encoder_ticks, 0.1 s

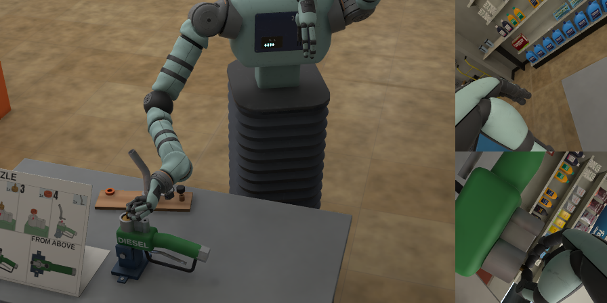R joints 22 37 -20 76 -26 -63 32, 568 -509 190, 19 -95 -26, 98 17 11, 0, tips 16 32 91, 18 47 92, 5 38 53. L joints 137 41 -92 93 128 -93 107, 444 -24 583, 0 0 -100, -100 0 0, 81, tips 13 10 103, 18 -89 104, 3 -90 105. Torso joints 327. Base. Camera 1943 -380 1262, -83 9 -55, 11 99 -1
2302,2471,1826,2909,1757,1334,2407,0,16,32,91,18,47,92,5,38,53,3606,2519,1000,3105,3503,992,3266,81,13,10,103,18,-89,104,3,-90,105,327,0,0,2048

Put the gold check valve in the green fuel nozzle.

2302,2470,1825,2906,1755,1335,2409,0,18,42,85,17,37,86,5,38,53,3606,2520,1000,3106,3503,992,3266,81,13,10,103,18,-89,104,3,-90,105,327,0,0,2048
